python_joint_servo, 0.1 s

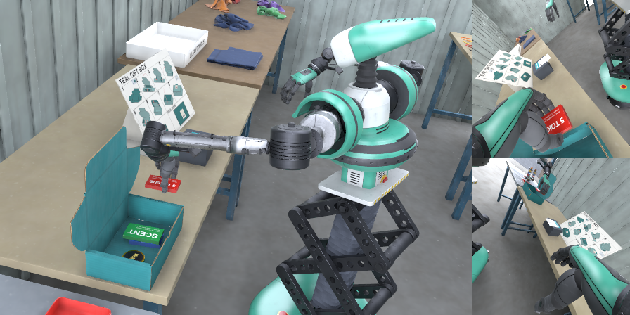R joints 78 85 -66 119 125 -59 -51, 422 -220 950, 4 17 -98, 26 95 18, 86, tips 15 -4 125, 21 97 126, 4 97 126, -12 98 121, -27 98 106. L joints 66 113 -69 87 143 -79 -91, 317 562 938, 1 -3 -100, -52 85 -3, 45, tips 14 -13 125, 21 -73 125, 4 -73 125, -12 -73 122, -28 -90 109. Torso joints 204. Base. Camera -493 1342 1683, 52 -69 -50, -75 -65 12
right.servo_j([1.355, 1.491, -1.150, 2.073, 2.174, -1.033, -0.892])
right.gripper.move(0.086)
right.move_thumb(0.015, -0.004, 0.125)
right.move_index(0.021, 0.097, 0.126)
right.move_middle(0.004, 0.097, 0.126)
right.move_ring(-0.012, 0.098, 0.121)
right.move_little(-0.027, 0.098, 0.106)
left.servo_j([1.151, 1.975, -1.198, 1.513, 2.490, -1.378, -1.587])
left.gripper.move(0.045)
left.move_thumb(0.014, -0.013, 0.125)
left.move_index(0.021, -0.073, 0.125)
left.move_middle(0.004, -0.073, 0.125)
left.move_ring(-0.012, -0.073, 0.122)
left.move_little(-0.028, -0.090, 0.109)
torso.move(0.204)
base.move(0.000, 0.000, 0.000)

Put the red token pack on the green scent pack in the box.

right.gripper.move(0.087)
right.move_index(0.021, 0.098, 0.125)
right.move_middle(0.004, 0.097, 0.125)
right.move_ring(-0.012, 0.097, 0.122)
right.move_little(-0.027, 0.099, 0.105)
left.servo_j([1.149, 1.939, -1.229, 1.316, 2.495, -1.481, -1.697])
left.gripper.move(0.031)
left.move_thumb(0.015, -0.027, 0.123)
left.move_index(0.021, -0.065, 0.124)
left.move_middle(0.004, -0.069, 0.124)
left.move_ring(-0.012, -0.072, 0.121)
